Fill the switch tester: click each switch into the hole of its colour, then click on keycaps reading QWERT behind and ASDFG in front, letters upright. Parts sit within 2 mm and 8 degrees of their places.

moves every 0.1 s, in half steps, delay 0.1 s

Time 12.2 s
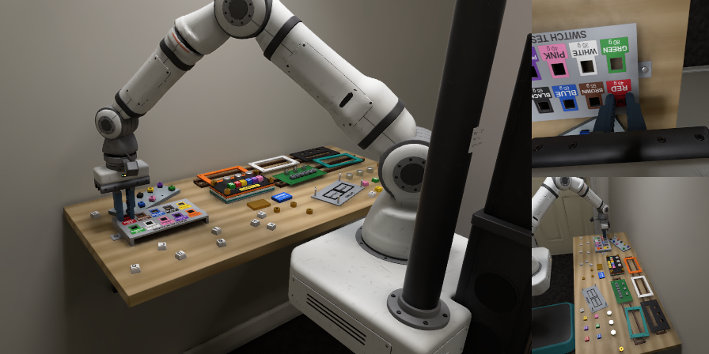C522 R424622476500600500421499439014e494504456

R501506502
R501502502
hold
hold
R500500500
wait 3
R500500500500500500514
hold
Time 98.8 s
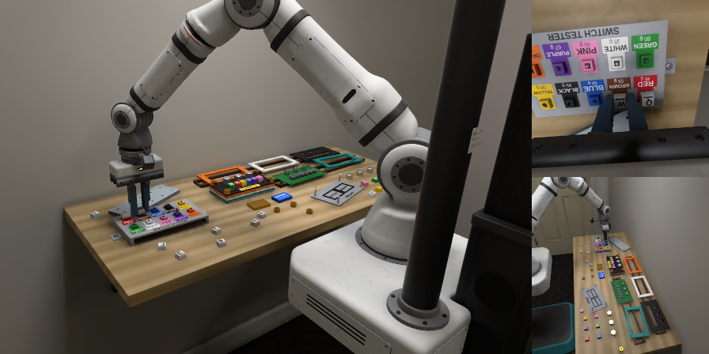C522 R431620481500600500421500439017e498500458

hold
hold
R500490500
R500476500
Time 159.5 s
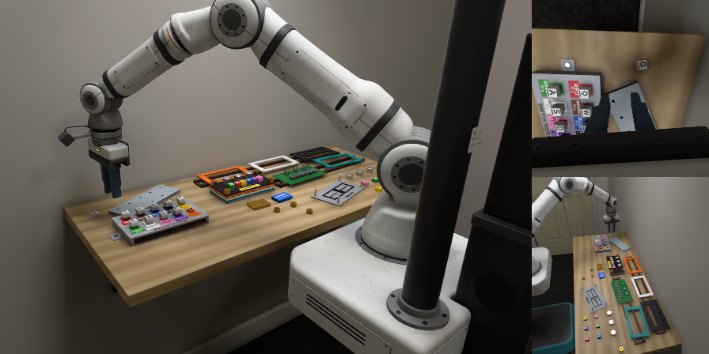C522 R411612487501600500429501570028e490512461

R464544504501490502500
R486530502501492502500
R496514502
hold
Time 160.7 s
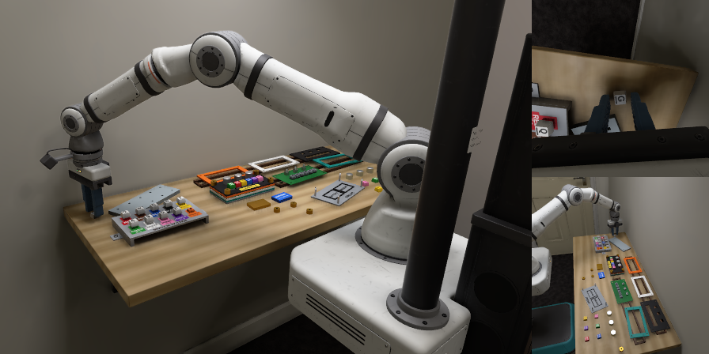C522 R401625488500600500422500563028e482527462

R500510500
hold
hold
hold
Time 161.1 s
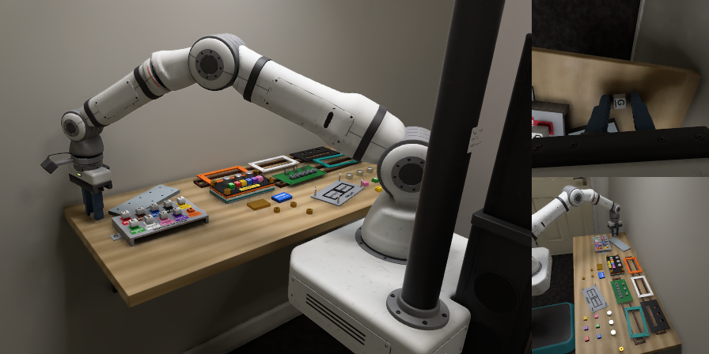C522 R401627488500600500422500563028e481528462

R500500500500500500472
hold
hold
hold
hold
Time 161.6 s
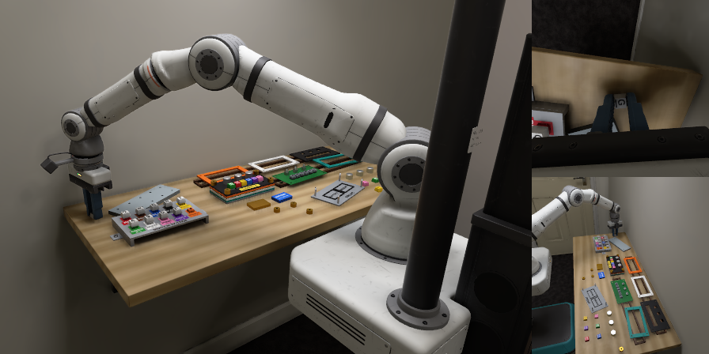C522 R401627488500600500422500563017e481528462

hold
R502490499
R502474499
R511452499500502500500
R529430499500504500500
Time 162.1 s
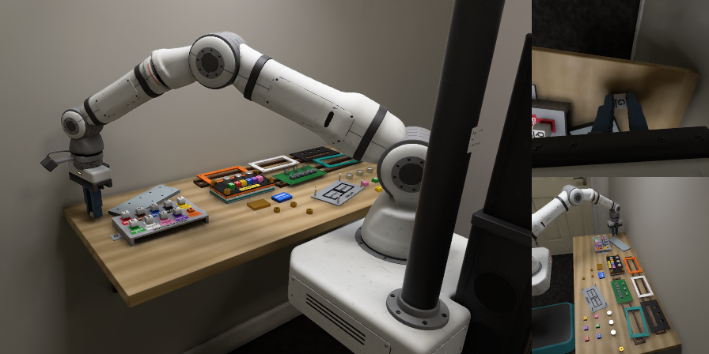C522 R402625488500600500422500563017e482527462

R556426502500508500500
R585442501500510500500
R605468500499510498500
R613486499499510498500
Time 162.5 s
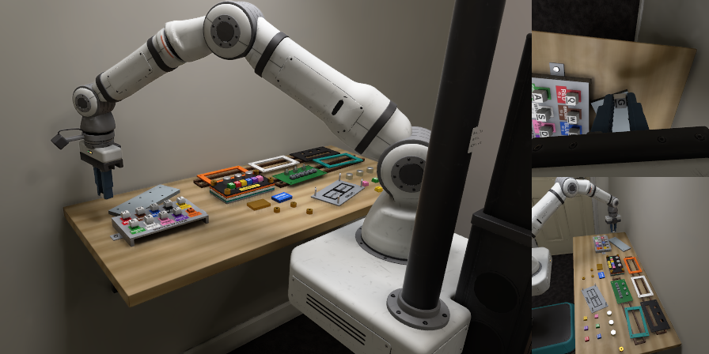C522 R412612488500600501425499567017e490511461

R615496500500510500500
R616500502500510500500
R616500502499510498500
R616504502499510498500
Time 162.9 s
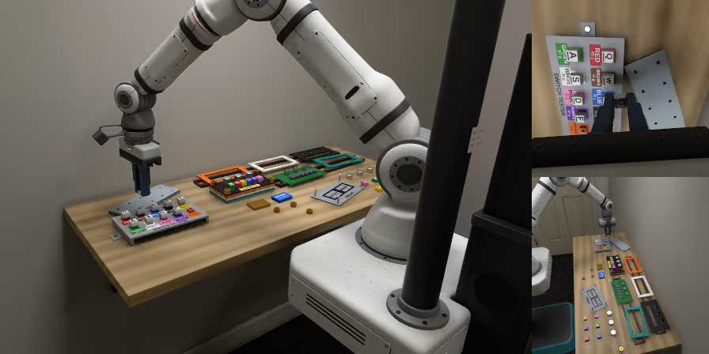C522 R435611488499600500430499572017e504495460

R606510500499510498500
R590520498500510500500
R562524499500510500500
R531524500499508498500
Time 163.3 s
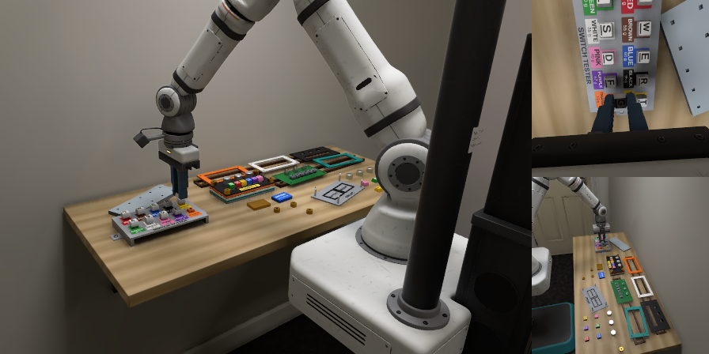C522 R456613488499600500436500576017e515487460

R510516502499506498500
hold
hold
hold
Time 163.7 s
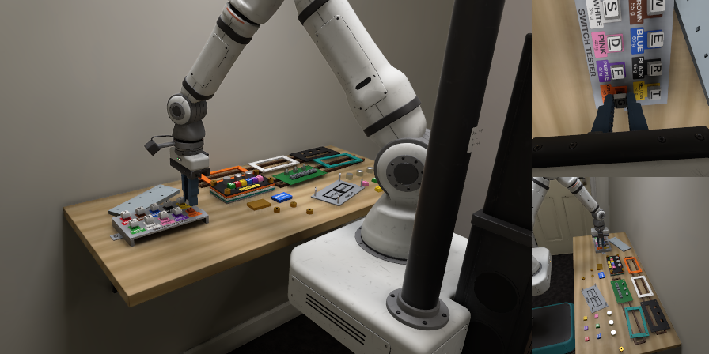C522 R460616488500600500439500579017e515487461

hold
R500508500
R500516500
R500520500
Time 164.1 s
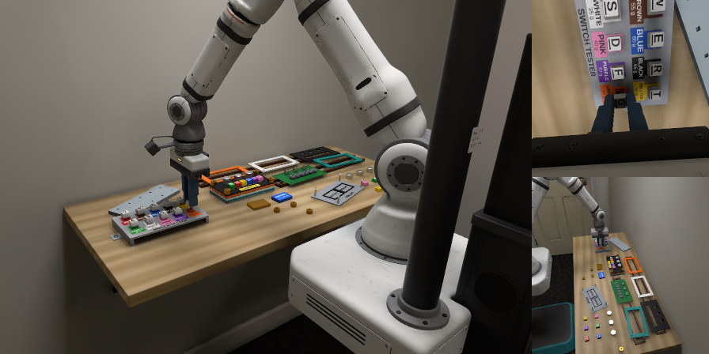C522 R460617488500600500439500579017e515487461

R500514500
R501512497
R500512500
R500516500
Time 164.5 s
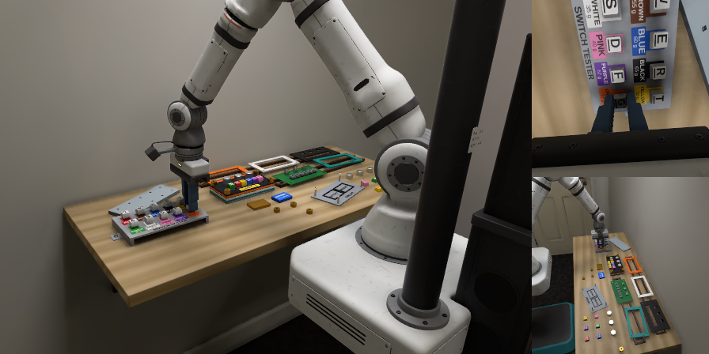C522 R460620488500600500439500579017e513489462

R500520500
R500524500
R500530500
R500532500
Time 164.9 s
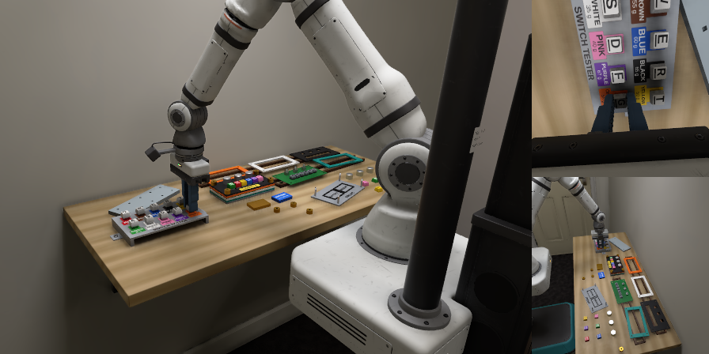C522 R460620488500600500439500579017e513489462

hold
R500534500
R500530500
R500518500
R500506500
R500502500
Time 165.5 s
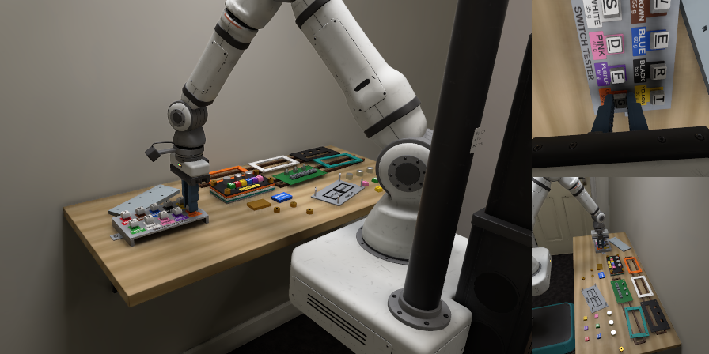C522 R460620488500600500439500579017e513489462

hold
hold
R500502500500500500511
hold
hold
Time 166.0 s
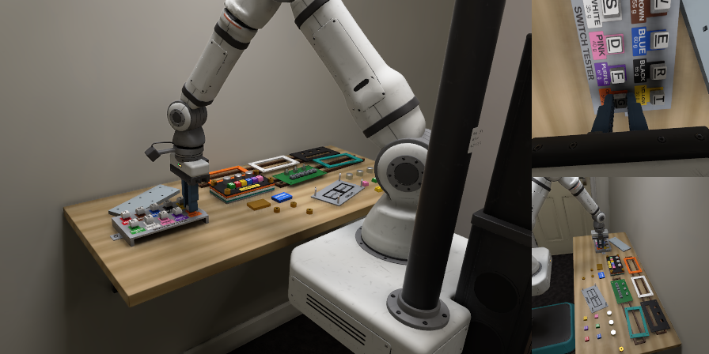C522 R460620488500600500439500579019e513489462

hold
R500496500
R500480500
R500464500
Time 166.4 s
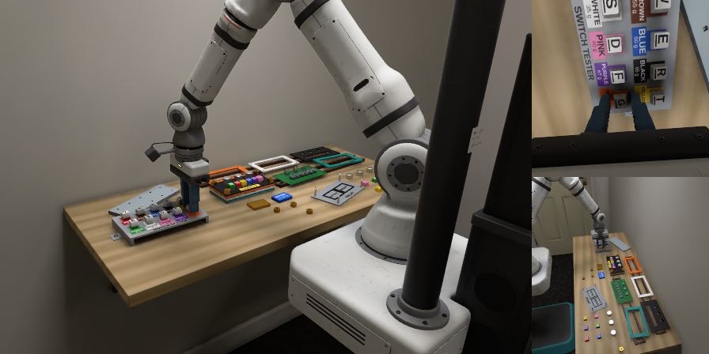C522 R460620488500600500439500579028e513489462

R502458499
R502466499
R500480500
hold
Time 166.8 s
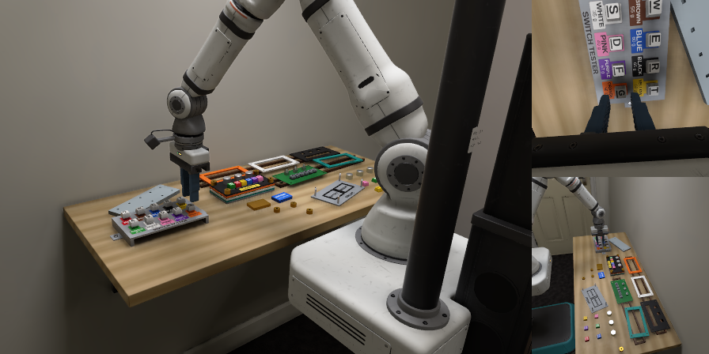C522 R460612488500600500439500579028e517485460

hold
hold
R502482499500500500540
R500460500500500500540
R500434500500500500540
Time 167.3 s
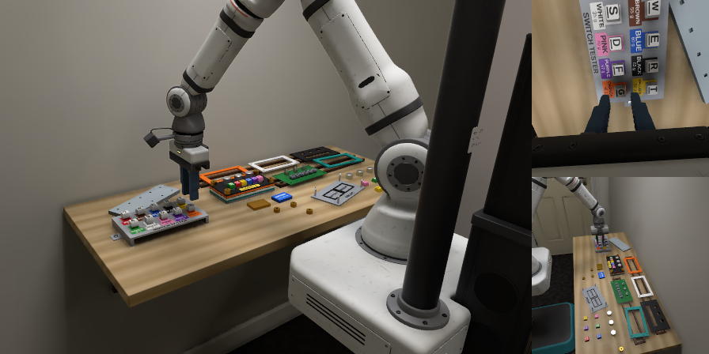C522 R460611488500600500439500579031e518484460

R500422500500500500540
R500420500
R502426499
R502440499
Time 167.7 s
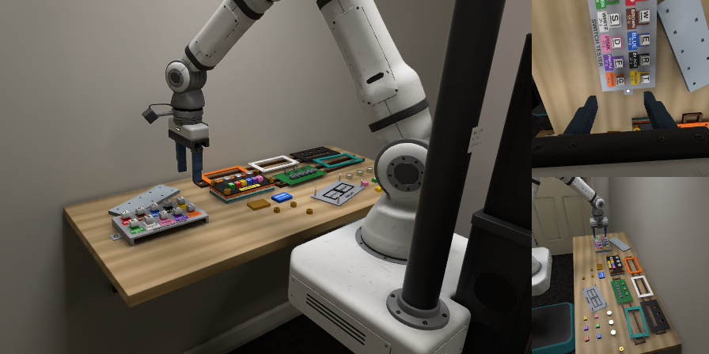C522 R460596488500600500439500579067e525479456

R500456500
R500478500
hold
R500500500
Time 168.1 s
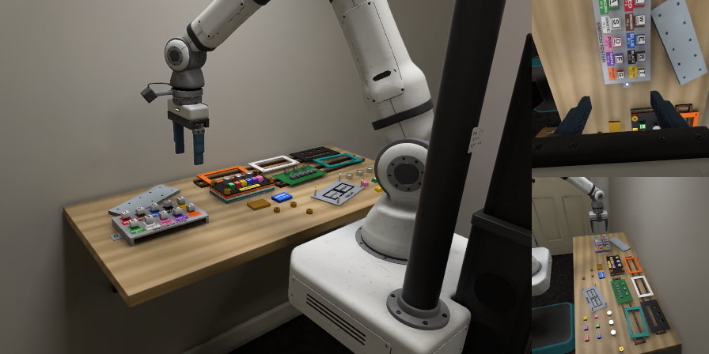C522 R460587488500600500439500579080e530476453

hold
hold
hold
hold
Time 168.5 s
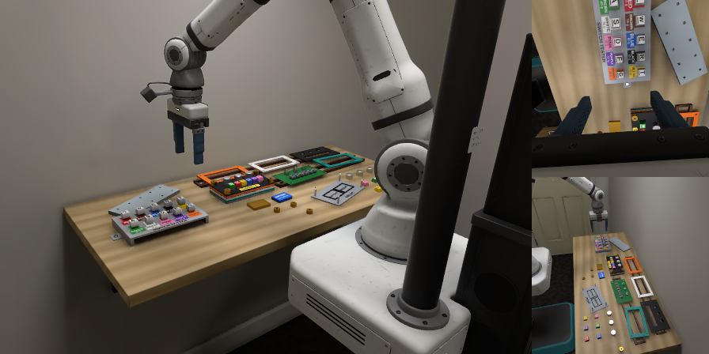C522 R460587488500600500439500579080e530476454

hold
hold
hold
hold
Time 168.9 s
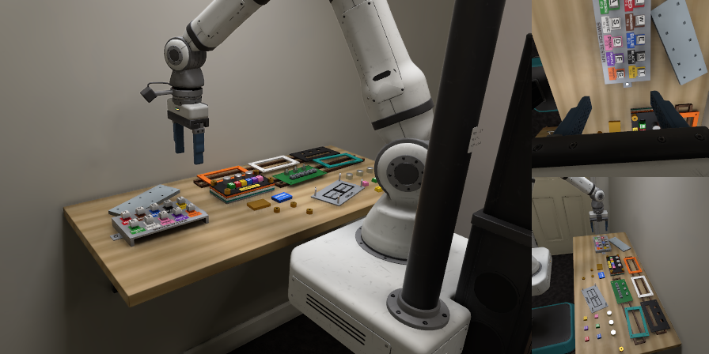C522 R460587488500600500439500579080e530476454

done
